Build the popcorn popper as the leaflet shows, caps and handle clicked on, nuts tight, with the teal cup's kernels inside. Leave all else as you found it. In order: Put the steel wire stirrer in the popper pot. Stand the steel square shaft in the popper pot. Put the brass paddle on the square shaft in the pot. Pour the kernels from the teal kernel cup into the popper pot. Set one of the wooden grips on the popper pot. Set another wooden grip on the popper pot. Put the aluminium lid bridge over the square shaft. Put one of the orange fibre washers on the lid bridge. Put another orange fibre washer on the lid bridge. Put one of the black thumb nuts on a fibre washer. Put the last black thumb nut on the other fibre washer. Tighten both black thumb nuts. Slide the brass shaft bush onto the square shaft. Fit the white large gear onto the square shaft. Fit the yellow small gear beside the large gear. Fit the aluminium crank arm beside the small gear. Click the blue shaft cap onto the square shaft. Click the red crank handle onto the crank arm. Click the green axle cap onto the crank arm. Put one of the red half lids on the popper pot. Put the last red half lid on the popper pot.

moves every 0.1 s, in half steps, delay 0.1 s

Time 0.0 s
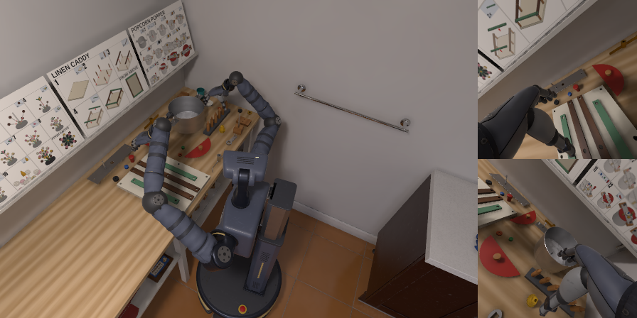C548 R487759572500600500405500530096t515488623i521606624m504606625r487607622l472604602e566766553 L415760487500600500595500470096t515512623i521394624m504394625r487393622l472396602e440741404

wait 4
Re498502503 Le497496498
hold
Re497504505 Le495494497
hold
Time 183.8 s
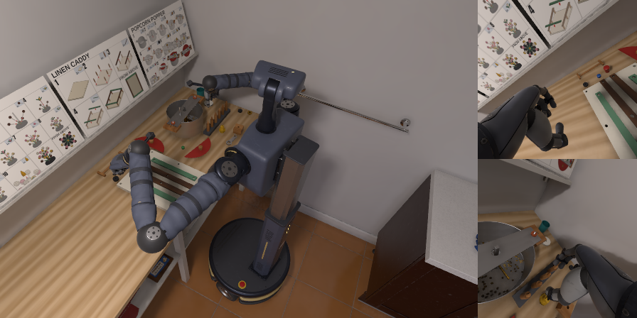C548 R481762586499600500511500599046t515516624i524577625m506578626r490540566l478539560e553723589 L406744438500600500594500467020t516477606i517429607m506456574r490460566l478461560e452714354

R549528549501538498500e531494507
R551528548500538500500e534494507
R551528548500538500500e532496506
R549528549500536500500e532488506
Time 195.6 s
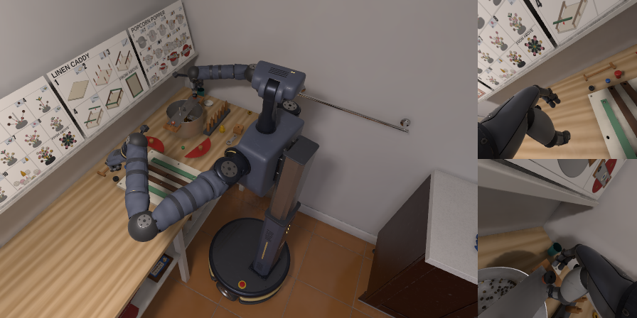C548 R454767616501600501490499599039t515520624i524574626m506574625r490540566l479539559e537711584 L399746446501600500599499486054t515488624i523419626m506420625r490460566l478461560e443709364

R500484500500462500500 L463570541499466502500t500497500i500504500m500503500
R500488500499462502500 L459578543499464502500t500501500i500501500m500501500
R500490500497462501500 L458578545502464501500t500496500i500504500m500503500r500500499l501500499
R499490502498462499500 L458578545502464501500t499500500i501500500m500501500r500500501l501500500e456500579
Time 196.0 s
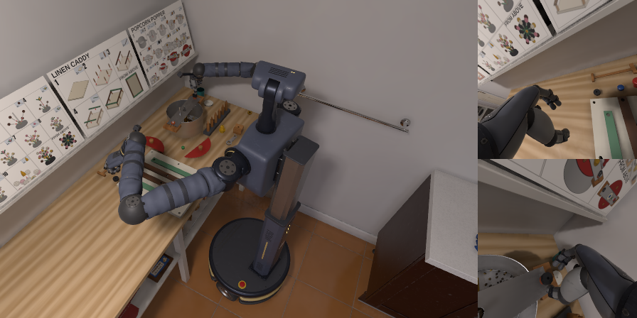C548 R454764616500600501466499594039t515520624i524574626m506574625r490540566l479539559e543710586 L391760453501600500600499510049t515486624i523422626m506422625r490460566l478461560e435708374

R500492500500462500500t500498500i500502500m500501500e532494508 L459580543499464502500t500495500i500502500m500502500r499500500l500500499
R500492500499462502500 L459578543499464502500t500499500i500499500m500499500r500500501l500500501
R502490501499462502500m500501500 L459578543500464500500
R502492501500462500500 L459578543502464501500t500501500
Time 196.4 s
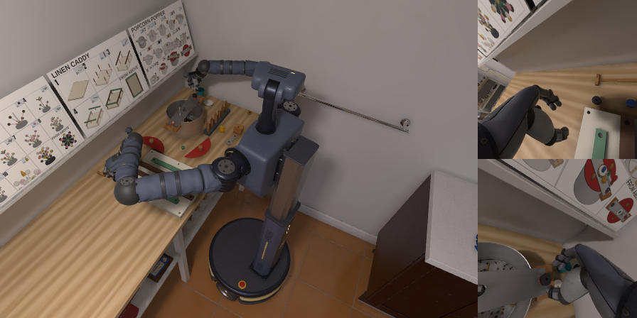C548 R454762616500600501438499578042t515519624i524576626m506575626r490540566l479539559e551710589 L381779464501600500592499539045t515483624i523423626m506423625r490460566l479461560e424711398

R502492501500462500500 L459578543502464501500
R500492500500462500500 L460566541501464503500l500500499
R500492500499462502500 L464548539499466502500e495526588
R502494501497462501500 L466526536500470500500
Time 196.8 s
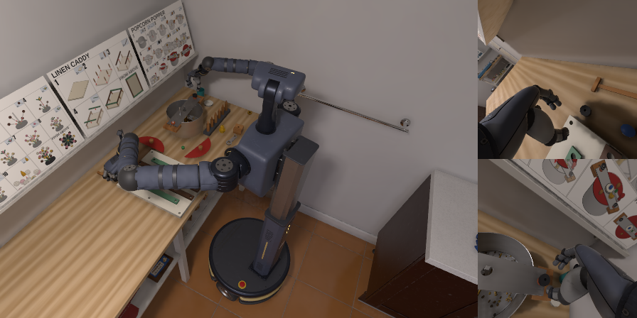C548 R454761616500600501418499557042t515518624i524576626m506575626r490540566l479539559e554711590 L373793473500600500579500562046t515483625i524423626m506423625r491460566l479461559e421719417

R502494501498462499500 L470508533500474500500
R501498498500462500500 L477502526499480502500
R500498500500462500500 L481502519501484503500
R500502500500462500500 L489508510502490501500
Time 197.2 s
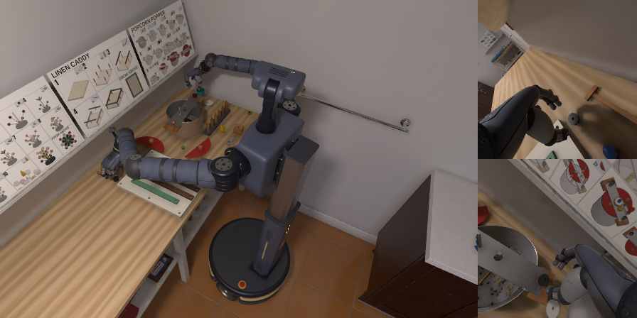C548 R454760616500600500405500533042t515518624i524576626m506575626r490540566l479539559e555713590 L368795479500600500568500574046t515483625i524423626m506423625r491460566l479461559e422722430

R499502497500460500500 L495512504
R501502498500460500500 L498512499
R500502500500462500500
R500504500500462500500 L500500500
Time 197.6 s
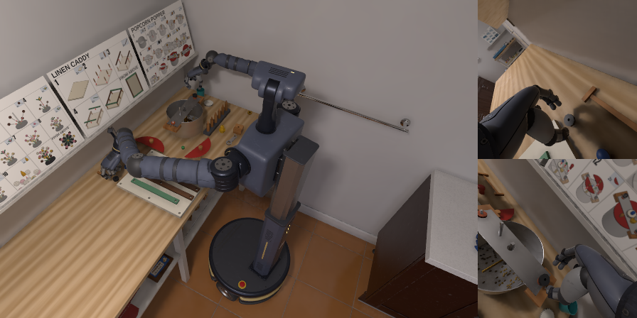C548 R454760616500600500400500504042t515518624i524576626m506575626r490540566l479539559e552716589 L367797479500600500566500575046t515483625i524423626m506423625r491460566l479461559e423723432

R500506500500462500500e474508493
R502506501500462500500
R500506500500462500500t500501500i500498500m500499500
R501510498500466500500t500504500m500498500
